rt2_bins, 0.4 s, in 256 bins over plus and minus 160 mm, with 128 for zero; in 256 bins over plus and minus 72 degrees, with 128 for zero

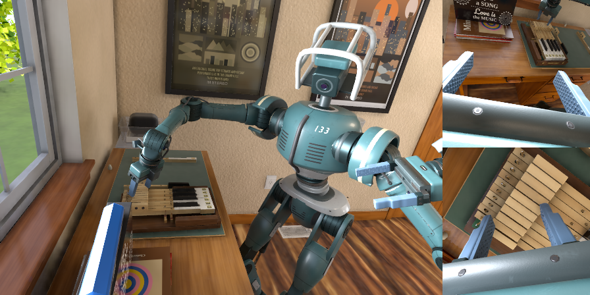R 570 -300 117, 10 -31 -95, -95 -33 0, 63. L 299 291 357, 59 -70 -41, -74 -67 9, 110. Base. Camera 919 441 631, -64 -67 -39, -75 65 11

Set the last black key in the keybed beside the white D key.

0 114 100 128 126 127 188 109 128 128 128 128 128 128 0 128 128 128
